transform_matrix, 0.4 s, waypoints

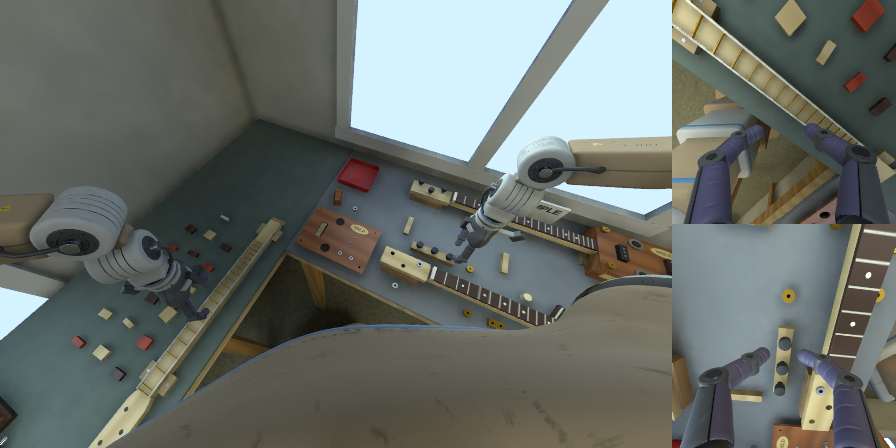R 266 -417 80, 0 0 -100, -79 61 0, 32, tips 0 -25 145, 0 24 146. L 296 250 102, 0 0 -100, 100 0 0, 47, tips 0 32 146, 0 -32 146. Base. Head -14 57. Camera 83 -19 647, 52 -13 -84, -25 -97 0
right matrix: -0.608 -0.794 -0.002 0.266 -0.794 0.608 -0.003 -0.417 0.003 0.000 -1.000 0.080; gripper: 0.032; thumb: 0.000 -0.025 0.145; index: 0.000 0.024 0.146
left matrix: 0.001 1.000 -0.002 0.296 1.000 -0.001 -0.002 0.250 -0.002 -0.002 -1.000 0.102; gripper: 0.047; thumb: 0.000 0.032 0.146; index: 0.000 -0.032 0.146
base: 0.000 0.000 0.000
head: -0.250 1.000

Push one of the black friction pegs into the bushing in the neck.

right matrix: -0.609 -0.793 -0.001 0.266 -0.793 0.609 -0.003 -0.413 0.003 -0.001 -1.000 0.049; gripper: 0.031
left matrix: 0.001 1.000 -0.002 0.295 1.000 -0.001 -0.002 0.250 -0.002 -0.002 -1.000 0.102; thumb: 0.000 0.032 0.145
head: -0.249 1.000
